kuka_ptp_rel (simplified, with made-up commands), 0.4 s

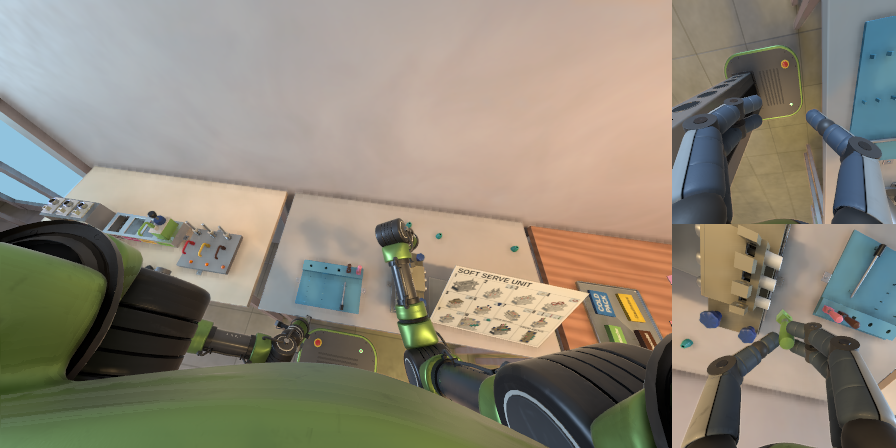R joints -20 -2 107 -40 -98 -103, 457 -158 228, 1 1 -100, -42 91 1, 7, tips 0 -12 145, 12 11 146, -12 12 146. L joints -91 -45 110 -45 -62 -83, 148 148 78, 0 0 -100, 97 -26 0, 48, tips 0 34 146, 12 -32 147, -12 -32 146. Torso joints 838. Base. Camera 98 12 1022, 50 8 -86, 16 -99 0

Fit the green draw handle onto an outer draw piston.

R: PTP_REL {A1 3.13, A2 -0.46, A3 0.12, A4 0.25, A5 0.94, A6 -0.99}
R: GRIP(0.0)
L: PTP_REL {A1 -0.29, A2 0.00, A3 0.00, A4 0.01, A5 -0.19, A6 0.22}
L: GRIP(48.8)
